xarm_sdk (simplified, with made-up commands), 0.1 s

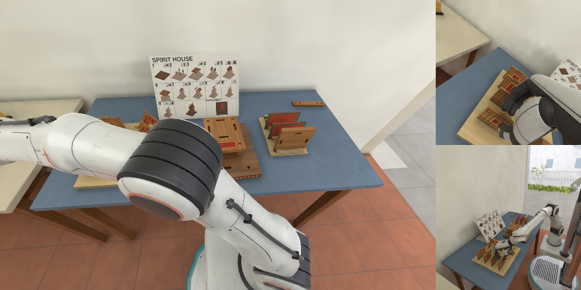R 404 601 94, 0 0 -100, 100 1 0, 27, tips 22 43 176, 33 92 178, 9 92 177, -13 57 93, -30 56 84. Base. Head -4 51. Camera 17 154 614, 63 -5 -78, -7 -100 0
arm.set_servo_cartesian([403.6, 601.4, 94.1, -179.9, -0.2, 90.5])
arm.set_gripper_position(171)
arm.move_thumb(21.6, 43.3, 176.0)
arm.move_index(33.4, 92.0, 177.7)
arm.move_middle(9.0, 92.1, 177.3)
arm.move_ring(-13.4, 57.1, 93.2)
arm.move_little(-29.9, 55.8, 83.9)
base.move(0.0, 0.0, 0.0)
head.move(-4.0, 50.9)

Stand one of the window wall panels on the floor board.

arm.set_servo_cartesian([402.9, 601.5, 79.1, -179.9, -0.3, 90.5])
arm.set_gripper_position(150)
arm.move_thumb(21.6, 47.3, 176.0)
arm.move_index(33.4, 90.0, 177.7)
arm.move_middle(9.0, 91.6, 177.5)
arm.move_ring(-14.4, 57.1, 92.2)
arm.move_little(-29.9, 55.8, 82.9)
base.move(0.0, -0.1, 0.0)
